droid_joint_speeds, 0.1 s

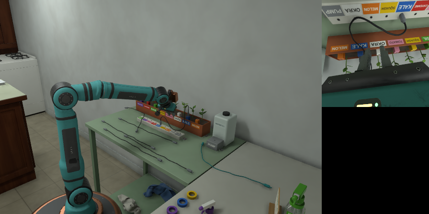R joints 10 -5 108 26 46 -44, 719 -47 140, 58 22 -78, -35 94 0, 24. Base. Camera -296 -1232 816, 57 73 -37, 79 -61 1

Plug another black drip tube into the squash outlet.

[-0.28, 0.01, -0.08, -0.60, 0.78, 0.31, 0.78, 0.000, 0.000, 0.00]
